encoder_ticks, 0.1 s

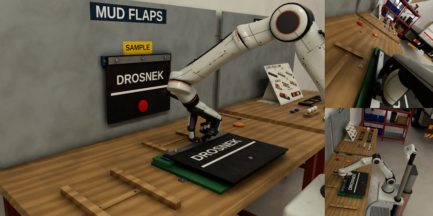R joints -9 30 95 -61 87 102, 620 -45 41, 1 1 -100, -20 -98 -1, 4, tips 24 48 155, 25 85 157, 9 63 92, -14 60 81, -31 58 74. Torso joints 508. Base. Camera -71 893 460, 68 -70 -23, -71 -70 1
1948,2388,3127,1353,3035,3204,4,24,48,155,25,85,157,9,63,92,-14,60,81,-31,58,74,508,0,0,2048

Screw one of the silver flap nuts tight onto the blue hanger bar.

1949,2293,3276,1320,2791,3131,4,24,49,155,26,84,157,9,63,93,-14,60,81,-31,58,74,508,0,0,2048
